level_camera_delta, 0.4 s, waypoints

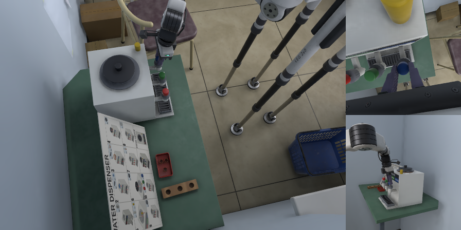R -13 924 594, -20 98 -4, -20 0 98, 25. Base. Camera 1121, 5 94 35, 100 -5 0

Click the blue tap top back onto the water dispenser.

R500503501500500500517 B501500500
